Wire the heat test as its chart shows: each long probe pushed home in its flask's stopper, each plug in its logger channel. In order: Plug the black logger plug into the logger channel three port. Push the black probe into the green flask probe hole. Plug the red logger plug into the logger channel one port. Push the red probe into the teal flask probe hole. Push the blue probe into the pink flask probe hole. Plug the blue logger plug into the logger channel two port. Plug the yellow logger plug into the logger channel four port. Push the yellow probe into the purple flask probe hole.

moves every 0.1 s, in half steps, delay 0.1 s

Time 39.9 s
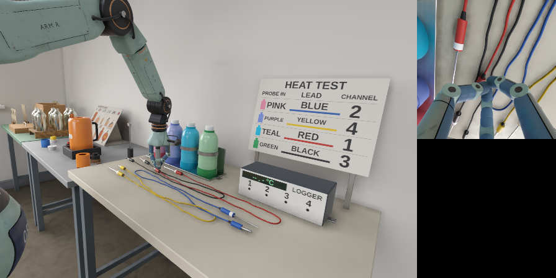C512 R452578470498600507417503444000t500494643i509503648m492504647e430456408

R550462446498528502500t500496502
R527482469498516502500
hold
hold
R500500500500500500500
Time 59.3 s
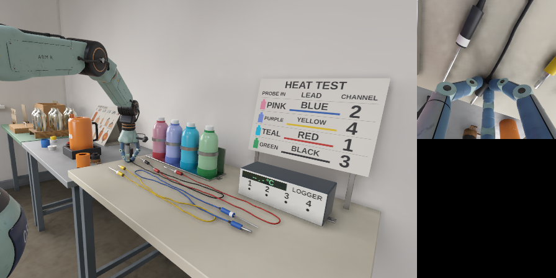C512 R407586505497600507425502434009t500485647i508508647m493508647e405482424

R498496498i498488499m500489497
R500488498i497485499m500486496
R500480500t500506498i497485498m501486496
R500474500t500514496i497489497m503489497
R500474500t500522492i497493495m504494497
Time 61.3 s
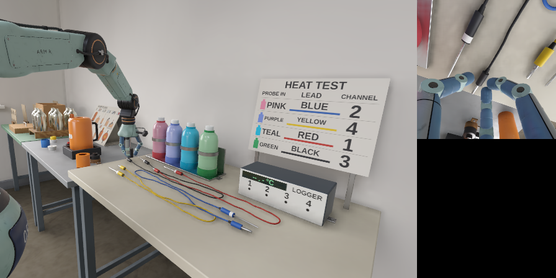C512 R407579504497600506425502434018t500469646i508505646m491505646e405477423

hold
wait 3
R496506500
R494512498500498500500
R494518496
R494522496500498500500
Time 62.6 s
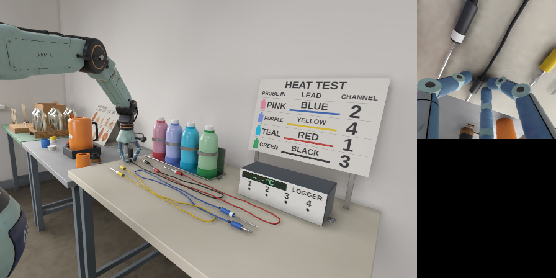C512 R406586503497600506426502433019t500466646i508505646m491505646e405480424

hold
Ri501501501
hold
Rt500505501m502499500
Rt500503502i498499500
Rt500503502i496499500
Rt500504502
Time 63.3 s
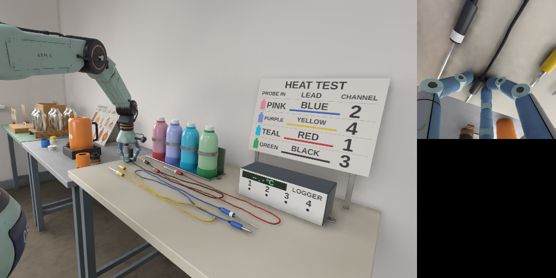C512 R406586503497600506426502433016t500469647i508504646m492504647e405480424

Ri498499500
R500504500500498500500i500500499
Rt500505501i501500500
Rt500505501
Rt500505500
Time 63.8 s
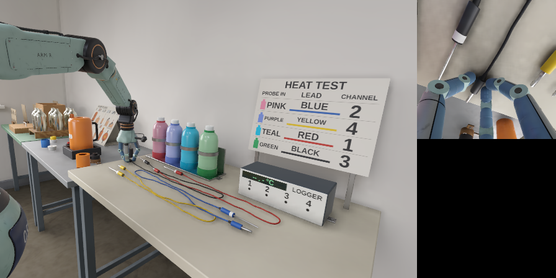C512 R406586503497600507426503433014t500472650i507504647m492504647e405480424

hold
hold
Rt500492501i501501500m499501500
R498506498t500494500
Rt500495499
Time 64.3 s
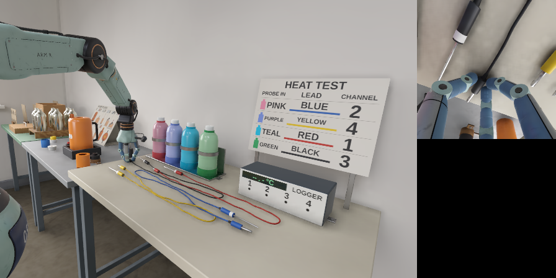C512 R406586503497600507426503433012t500475650i508504647m492504647e405480424

Rt500495499
Rt500493500
Rt500490501
Rt500487502
Rt500490502
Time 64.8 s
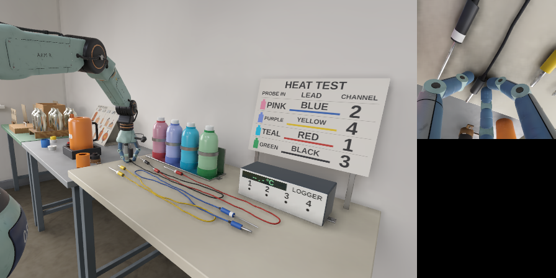C512 R406586503497600507426502433018t500468649i508505647m492505647e405480424

Rt500495502
Rt500502502
Rt500504502
Rt500506501
Rt500509499
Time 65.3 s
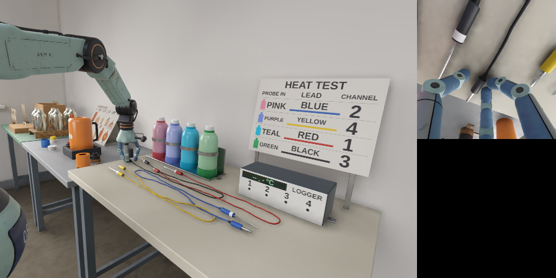C512 R406585503497600507426503433022t500463651i508505647m491505647e405480424

R498506498498502502500t500510498
Rt500507498
Rt500501498
Rt500496499
Rt500496499
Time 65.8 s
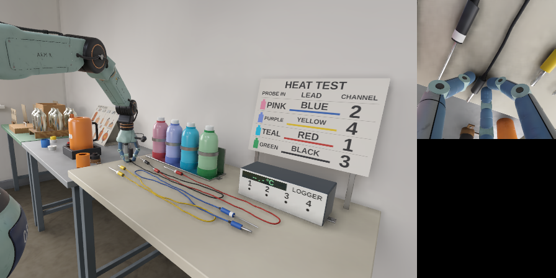C512 R406586503497600507426502433016t500471650i508505647m491505647e405480424

Rt500493500
R500502500t500506498i499499500m502499500
Rt500506501
hold
Rt500503501i498499500
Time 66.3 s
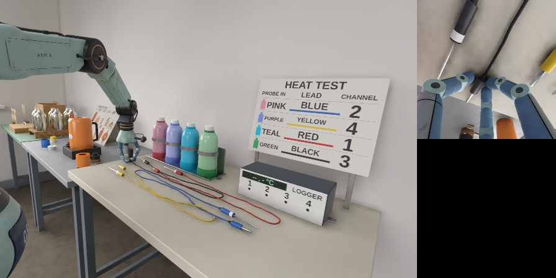C512 R406586503497600507426502433015t500472648i508504647m492504647e405480424

Ri499500500
hold
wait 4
R498498500
R498494500
R500494500
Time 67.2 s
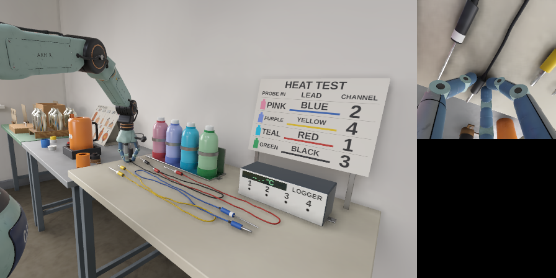C512 R406586503497600507426502433012t500474649i507504647m493504647e405480424

hold
hold
hold
Rt500503498i501501499m499501499
Rt500496498
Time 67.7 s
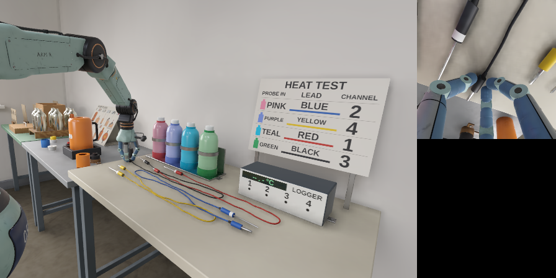C512 R406585503497600506426502433012t500475649i507504647m493504647e405479424

Rm499501500
Rt500496498
Rt500495499
hold
hold
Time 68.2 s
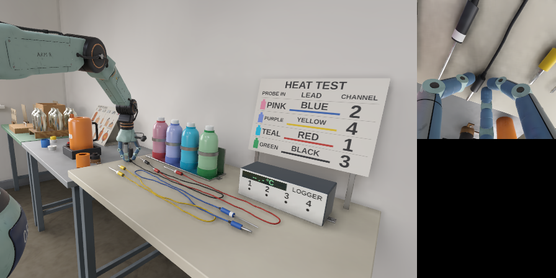C512 R406585503497600506426502433016t500471646i508505646m491505647e405479424

hold
hold
hold
R500502498502500498500
R502504496
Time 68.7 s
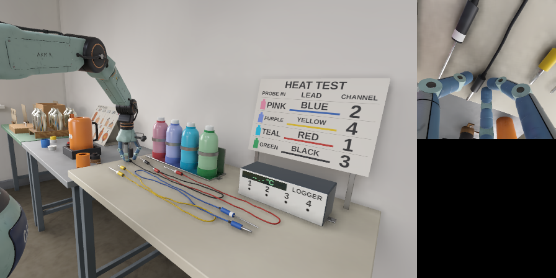C512 R406585503497600506426502433019t500468646i508505646m491505647e405479424

R502504496502498498500
R502504500
hold
hold
hold
